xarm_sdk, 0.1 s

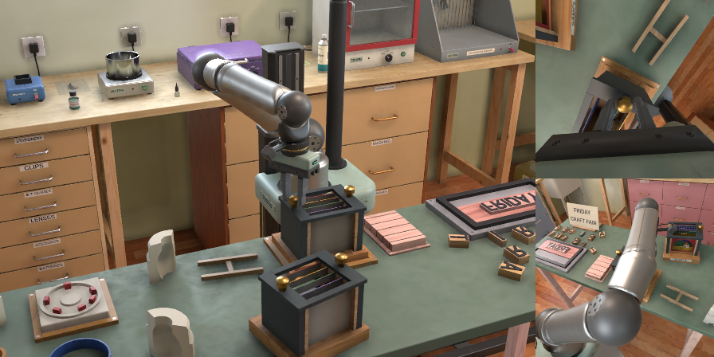R 435 -206 173, 0 0 -100, -85 -52 0, 32. Base. Camera 1774 -791 934, -84 33 -44, 37 93 -1
arm.set_servo_cartesian([435.4, -206.3, 173.3, -179.8, 0.0, -58.5])
arm.set_gripper_position(250)
base.move(0.0, 0.0, 0.0)

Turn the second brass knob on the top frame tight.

arm.set_servo_cartesian([435.4, -206.3, 173.3, -179.8, 0.0, -58.4])
arm.set_gripper_position(188)
base.move(0.0, 0.2, 0.0)
